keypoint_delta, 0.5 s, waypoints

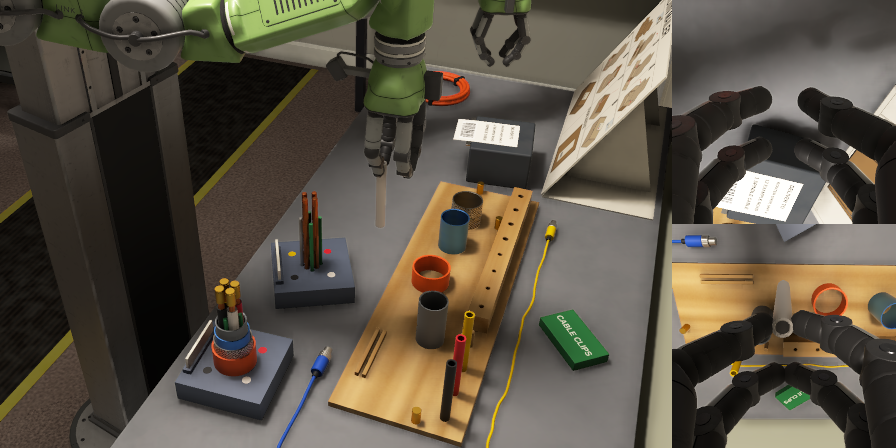R 76 560 861, 1 100 0, 33 0 94, 9, tips 18 -13 147, 18 12 147, -18 7 146, -18 -7 146. L 310 668 1409, 0 100 -1, 100 0 3, 15, tips 18 16 147, 18 -15 147, -18 -15 147, -18 15 147. Base. Camera 1626, 0 61 79, 100 0 0

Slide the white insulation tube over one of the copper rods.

R420479545495500513500500490t500504499i500494498m500497498r500503498 L500500500505500500496500499t500501499i500500500m500500500r500500500 B500500500
